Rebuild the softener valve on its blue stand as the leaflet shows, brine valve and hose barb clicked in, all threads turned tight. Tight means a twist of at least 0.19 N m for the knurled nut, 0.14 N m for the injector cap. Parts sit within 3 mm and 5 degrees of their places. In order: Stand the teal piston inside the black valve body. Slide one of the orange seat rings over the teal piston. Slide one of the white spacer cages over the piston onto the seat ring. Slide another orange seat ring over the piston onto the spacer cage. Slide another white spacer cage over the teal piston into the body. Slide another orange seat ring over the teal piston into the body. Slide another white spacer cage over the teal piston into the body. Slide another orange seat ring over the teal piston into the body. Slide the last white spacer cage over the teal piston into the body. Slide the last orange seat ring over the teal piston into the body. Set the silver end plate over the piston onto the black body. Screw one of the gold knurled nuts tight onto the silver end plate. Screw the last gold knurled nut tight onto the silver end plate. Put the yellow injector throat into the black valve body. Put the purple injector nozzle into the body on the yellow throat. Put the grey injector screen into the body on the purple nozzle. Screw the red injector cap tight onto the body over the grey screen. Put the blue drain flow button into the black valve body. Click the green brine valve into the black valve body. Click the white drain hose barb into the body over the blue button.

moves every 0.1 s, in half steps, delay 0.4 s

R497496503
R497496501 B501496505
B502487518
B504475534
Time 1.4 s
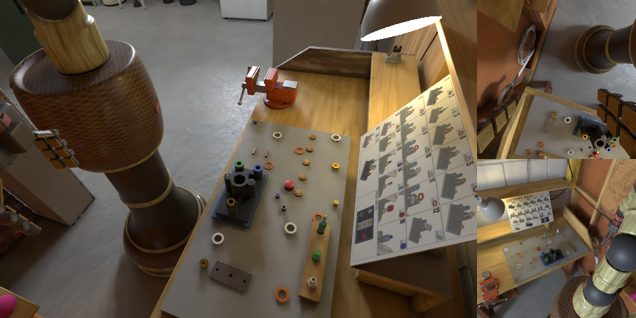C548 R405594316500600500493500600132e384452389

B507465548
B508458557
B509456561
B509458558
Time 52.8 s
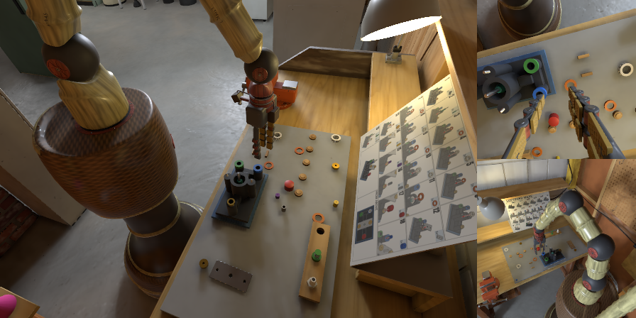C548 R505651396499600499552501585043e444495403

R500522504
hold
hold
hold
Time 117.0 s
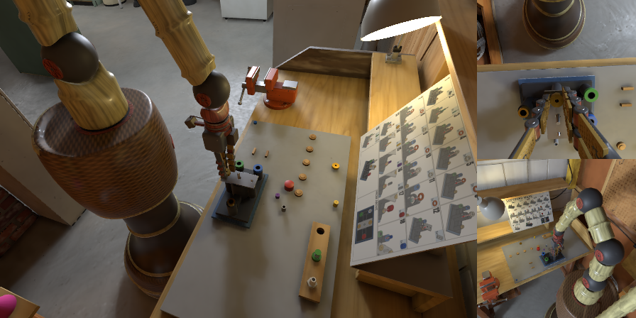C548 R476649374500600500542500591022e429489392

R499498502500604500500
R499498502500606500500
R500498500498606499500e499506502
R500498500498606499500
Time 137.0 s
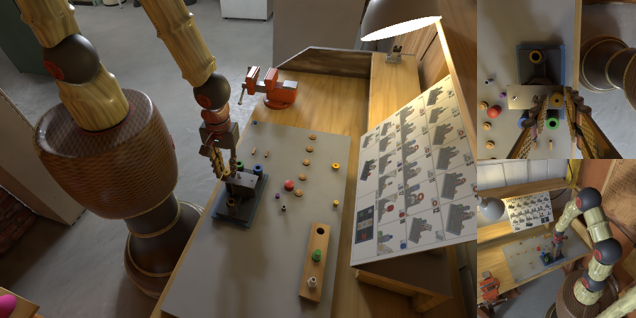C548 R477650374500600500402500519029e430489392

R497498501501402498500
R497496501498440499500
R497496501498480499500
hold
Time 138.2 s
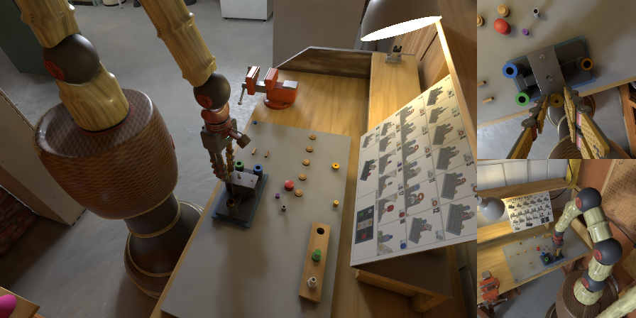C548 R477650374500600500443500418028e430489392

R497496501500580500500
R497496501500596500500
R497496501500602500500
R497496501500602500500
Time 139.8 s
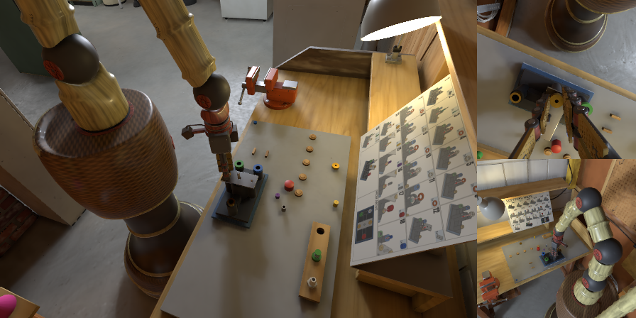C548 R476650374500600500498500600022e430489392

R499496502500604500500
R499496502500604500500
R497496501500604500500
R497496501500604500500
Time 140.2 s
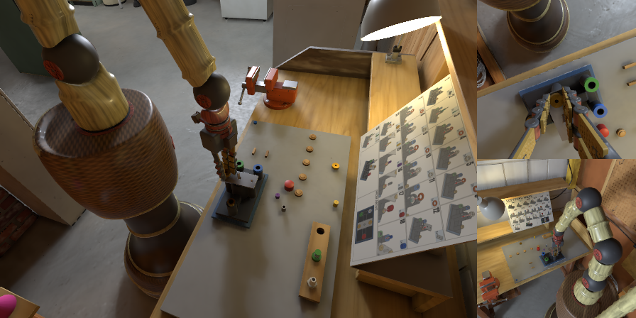C548 R476650374500600500569500573022e430489392

R497496501500604500500
R497496501500604500500
R497496501500604500500
R497496501500604500500
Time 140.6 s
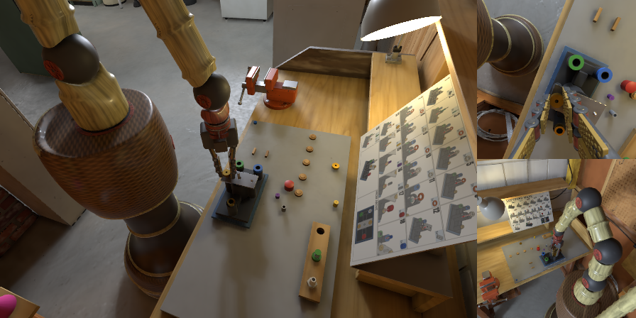C548 R476650374500600500600500503022e430489392

R497496501500604500500
R497496501500604500500
R497496501500604500500
R497496501500596500500
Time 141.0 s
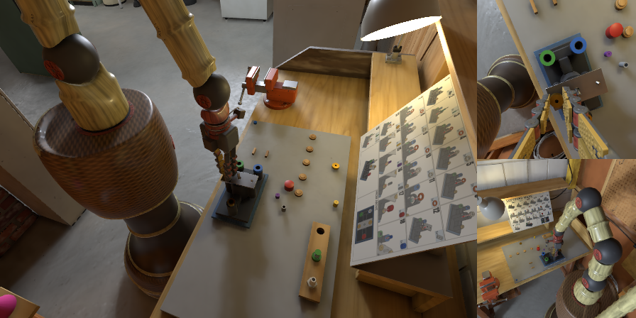C548 R476650374500600500579500439022e430489392

R497496501500560500500
hold
hold
hold
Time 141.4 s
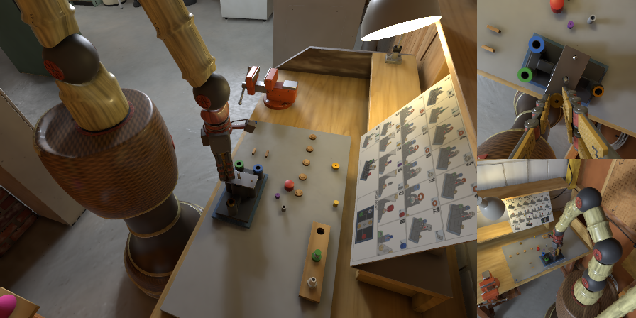C548 R477650374500600500512500401022e430489392

R497496501500500500510
R497496501500498500507
R497496501500490500500
R497496501500480500500
R497496501500462500500
R497496501500442500500
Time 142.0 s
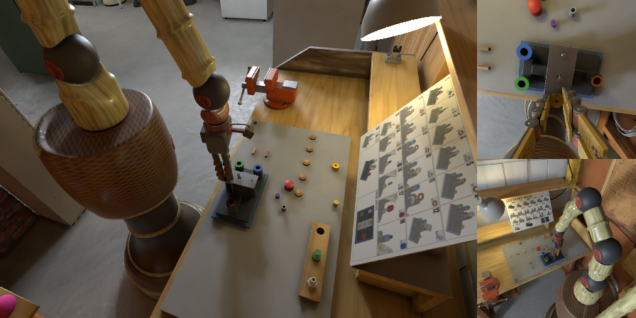C548 R477650374500600500486500401022e430489392

R497498501500418500500
R497498501500400500500
R497498501500392500500
R497496501500392500500
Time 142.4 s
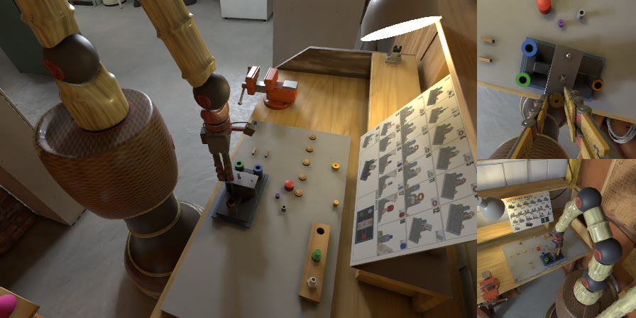C548 R476650374500600500502500400029e430489392

R497496501500392500500
R497496501500390500500
R497496501500390500500
R497496501500390500500
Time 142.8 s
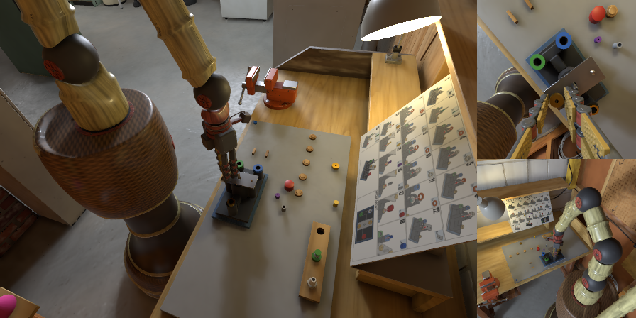C548 R476650374500600500566500425029e431489392

R497498501501390498500
R498498499501390498500
R498496499500392500500
R497496501500392500500
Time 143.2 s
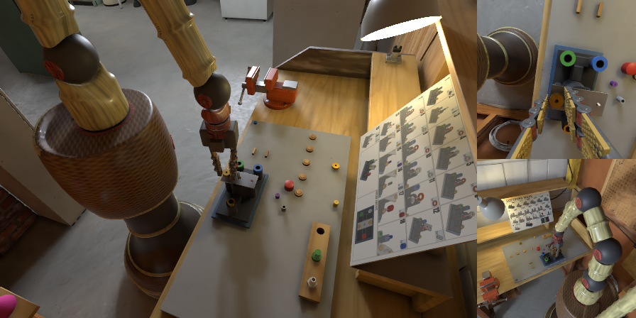C548 R476650374500600500600500498029e430489392

R497498501500390500500
R497498501500390500500
R497496501500390500500
R497496501498390499500
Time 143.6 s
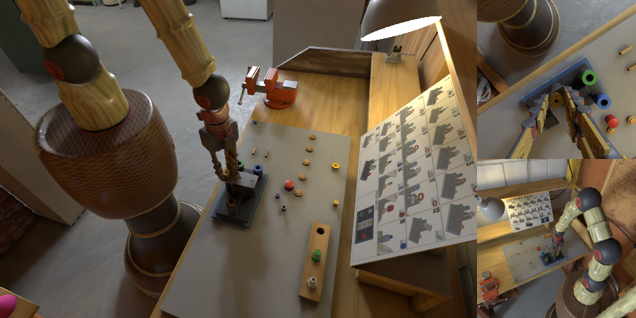C548 R476650374500600500569500572029e430489392

R498496499498390499500
R497496501500390500500
R497496501500392500500
R499498502500392500500
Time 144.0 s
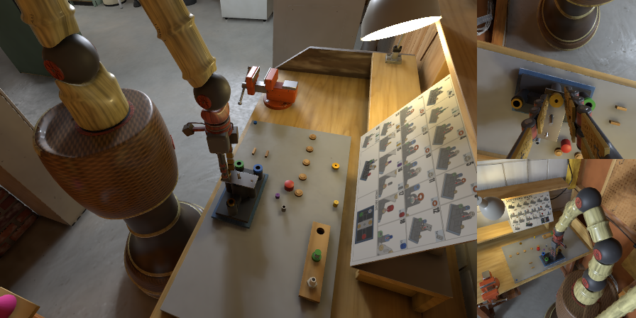C548 R476650374500600500493500600029e430489392

R499498502500390500500
R497496501500390500500
R497496501500390500500
R497496501500398500500
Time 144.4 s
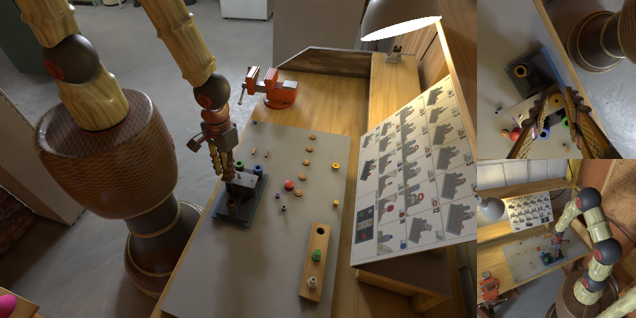C548 R476650374500600500422500562029e430489392

R497498501501436498500
hold
R497496501500498500500
hold
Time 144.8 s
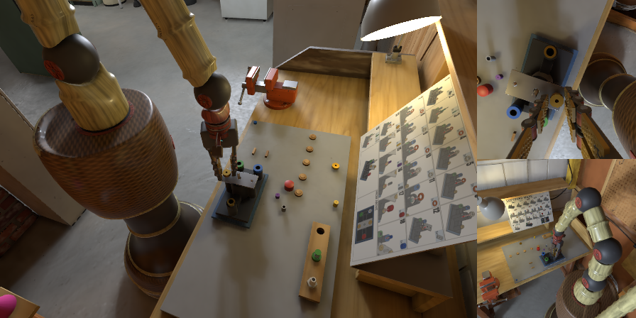C548 R477650374500600500400500494029e431489392

hold
R497498501500502500484
R497498501500504500500
R497496501500510500500
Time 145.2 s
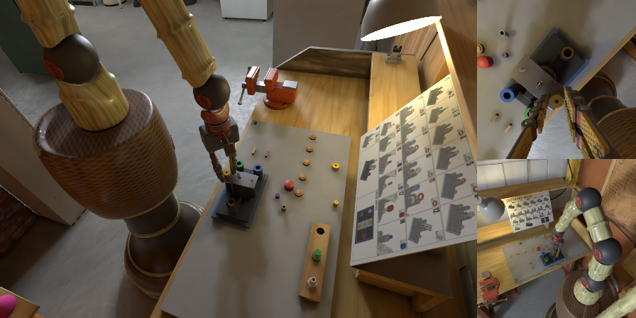C548 R477650374500600500410500457029e430489392

R497496501500518500500
R497496501500536500500
R497498501500558500500
R498498499498582499500
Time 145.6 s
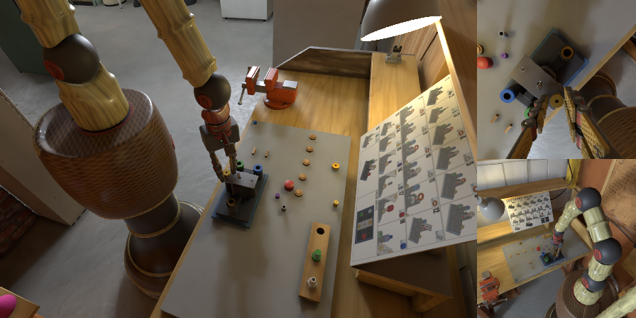C548 R477650374500600500409500458029e431489392

R498498499498598499500
R497498501500606500500
R497498501500608500500
R497498501500606500500
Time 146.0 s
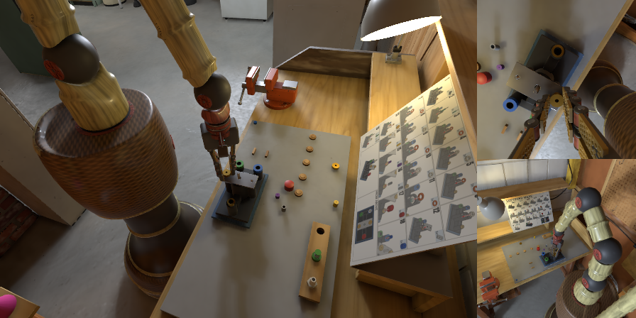C548 R477650374500600500401500484022e431489392

R497498501500606500500
R497496501500608500500
R497496501500608500500
R497496501500608500500
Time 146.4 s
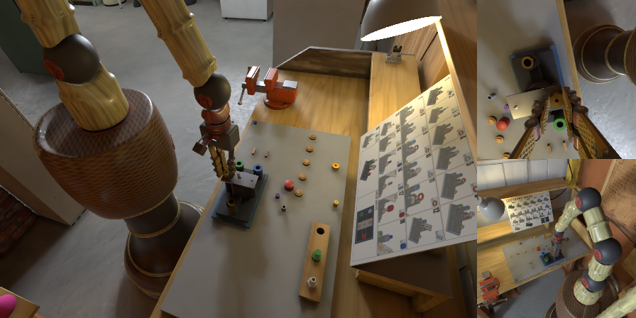C548 R477650374500600500419500558022e431489392

R497496501500608500500
R497496503500608500500
R497496503498606499500
R497496503498606499500
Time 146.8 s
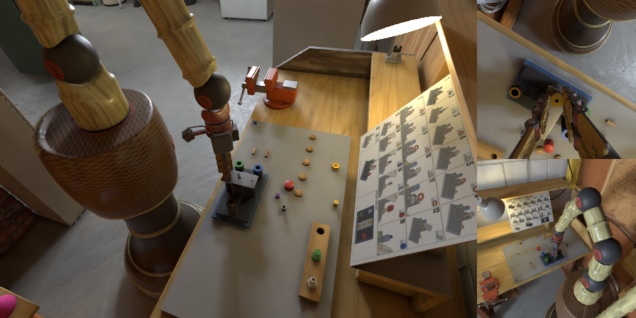C548 R477650374500600500476500597022e431489392

R498496504500608500500
R499496502500610500500
R499498502501610498500
R498498499501608498500
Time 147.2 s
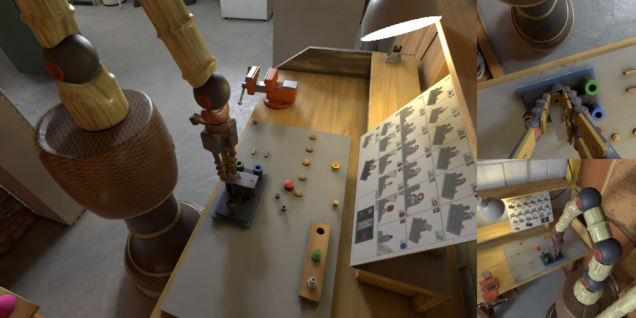C548 R476650374500600500562500579022e430489392

R498498499501610498500
R498498499500612500500
R497496501498610499500
R499496502498608499500
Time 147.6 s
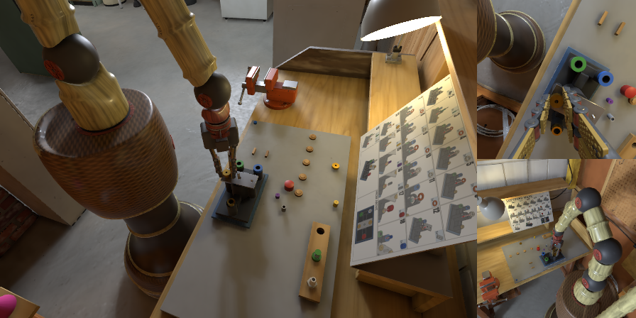C548 R476650374500600500600500510022e431489392

R500496500500602500500
R496494500502566501500
R496494500
hold
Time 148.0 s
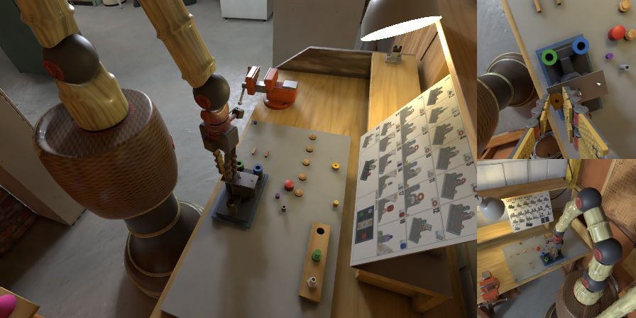C548 R476650374500600500581500442022e430489392

hold
hold
hold
R500492500
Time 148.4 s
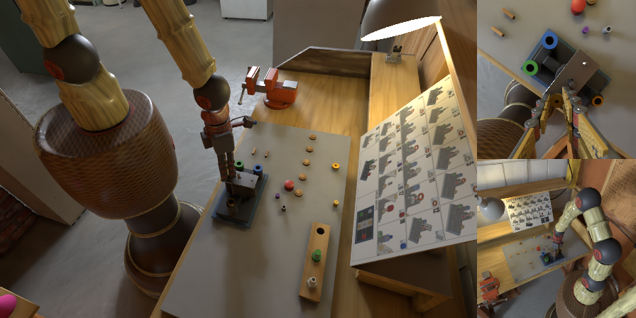C548 R476651374500600501536501407022e431489392

R500490500
hold
hold
R500490500498520499500
R500490500498536499500
R500490500500528500500
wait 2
R498490499498520499500
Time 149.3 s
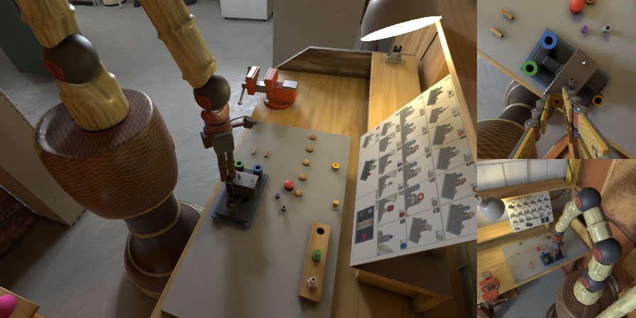C548 R476651374500600500531500405022e431489392

R498490499498536499500
R497490501501528498500
R497490501
hold
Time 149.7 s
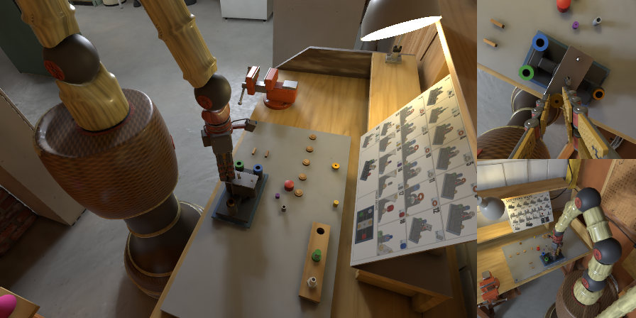C548 R476651374500600500519500402021e431489392

hold
R497490501499520502500
R497490501499536502500
R497490501500528500500
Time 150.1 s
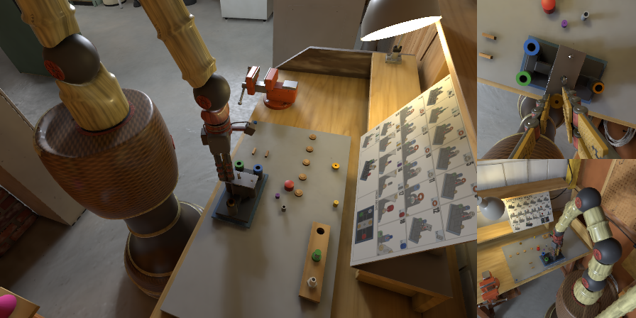C548 R477651374501600500502500400021e430489392

hold
hold
R497492503500504500510
R497492503500504500507
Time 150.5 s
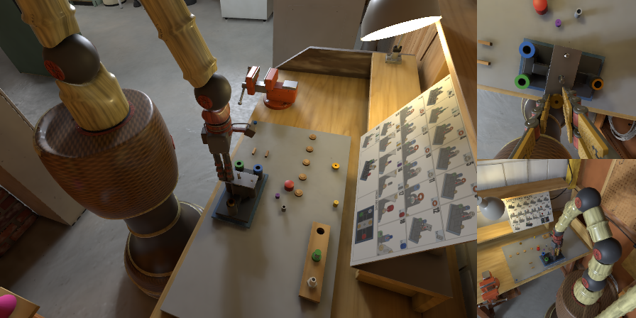C548 R477651374500600500493500400022e431489392

hold
hold
hold
hold
hold
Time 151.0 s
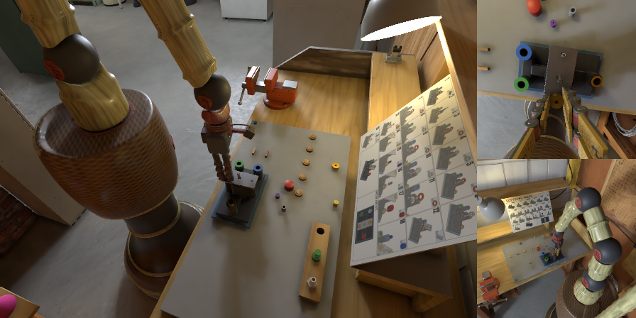C548 R477651374500600500486500401022e431489392

R498498499
hold
hold
hold
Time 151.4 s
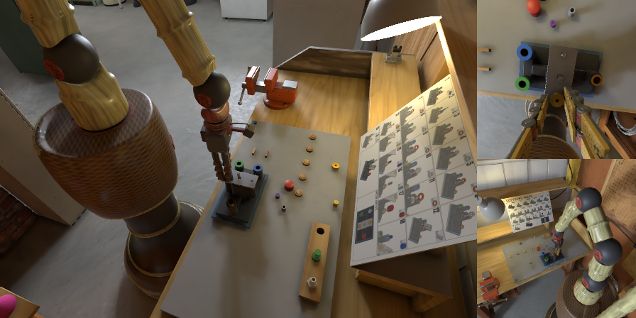C548 R477650374500600500484500401029e430489392

hold
hold
R497500503
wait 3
R496480500
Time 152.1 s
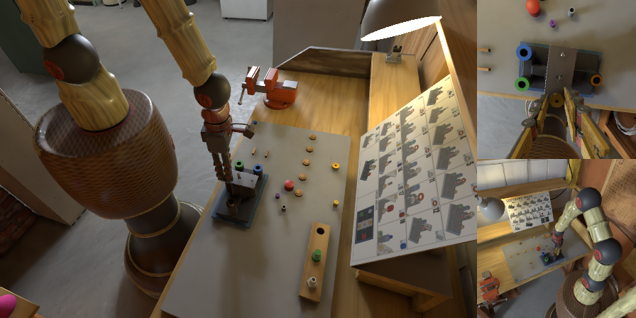C548 R477650374500600500484500401029e430489392

R497464501500498500500
R504456502500490500500
R511458505500478500500
R539468510500458500500
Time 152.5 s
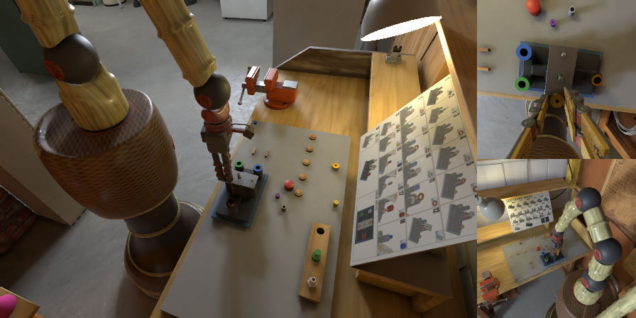C548 R477650374500600500484500401029e431489392

R566484518500438500500
R586500522500422500500
R598510525500414500500
R602518526500410500500
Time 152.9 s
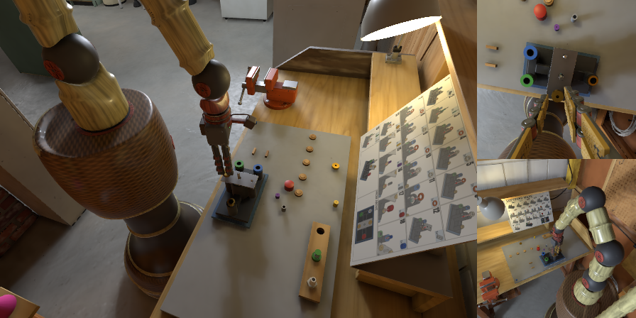C548 R478642375500600500492500400029e426485394

R600522525501408498500
R598524525501406498500
R597526526501406498500
R598530525501408498500
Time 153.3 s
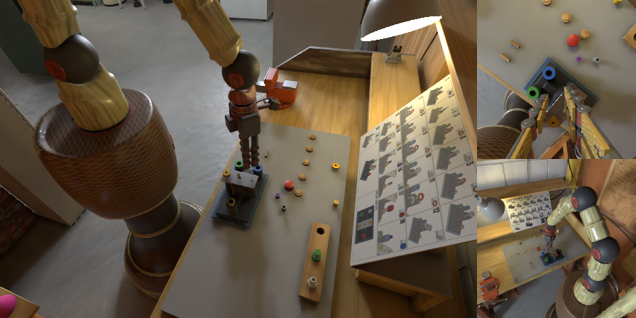C548 R496642379500600500546500411029e436489396

R598532525501408498500
R596534524501408498500
R596534524502408496500
R596536524502408496500
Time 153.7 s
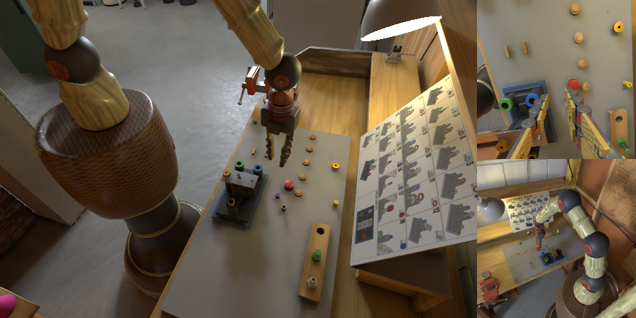C548 R518648385499600500593501462029e451499398

R595538523501408498500
R590538523501412498500
R582538522502418496500
R565530517502434496500
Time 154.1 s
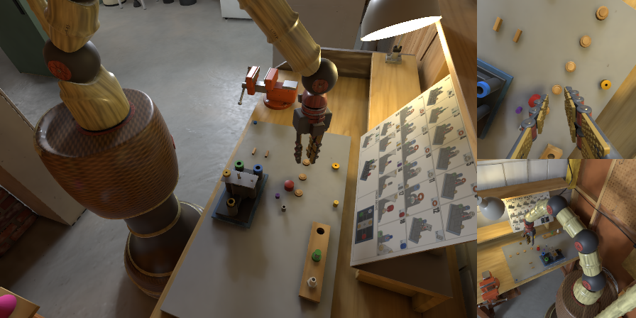C548 R540656390499600500595501531029e466513400

R544520510500454496500
R522508505500476496500
hold
hold
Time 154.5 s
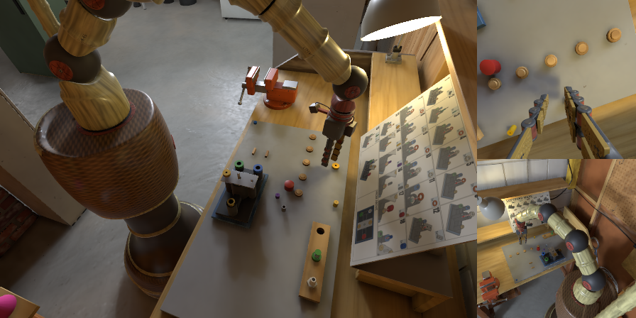C548 R561665396499600500556501583029e478531402

R497496501500500500500
hold
hold
R498510499500500500506
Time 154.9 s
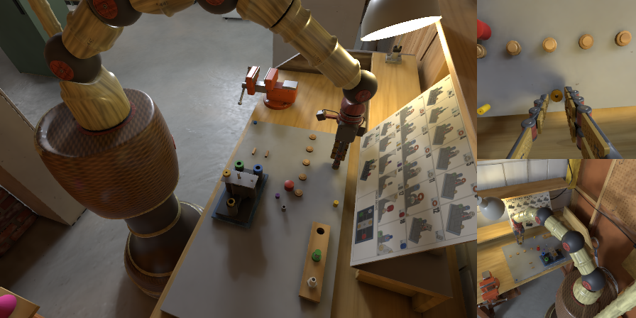C548 R567668397500600500536500593029e482537403

R500522500
R499526502
R499518502
R496510500
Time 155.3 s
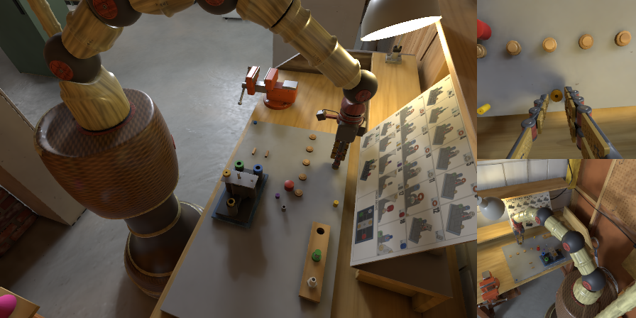C548 R567668397500600500536500593029e482537403

hold
hold
hold
hold
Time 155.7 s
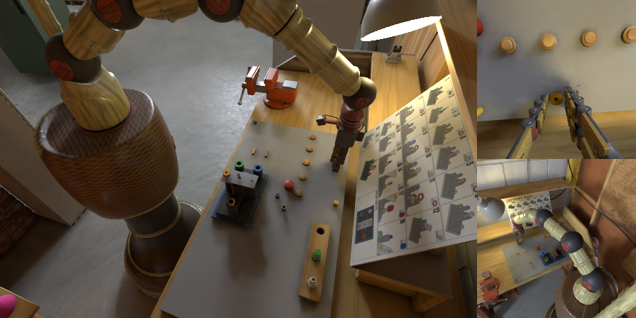C548 R568673397499600500536500593029e483542403

hold
R497496501501500498482
hold
hold
hold
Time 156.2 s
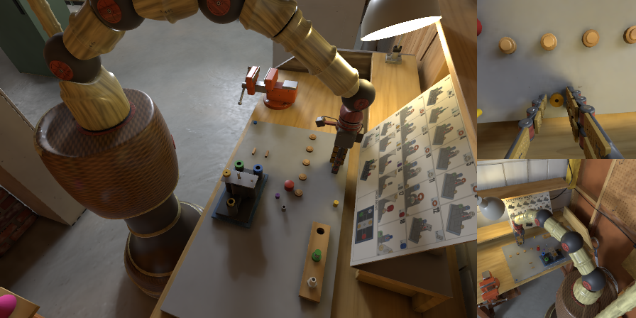C548 R567674397499600500536500593035e483542403

hold
hold
hold
hold
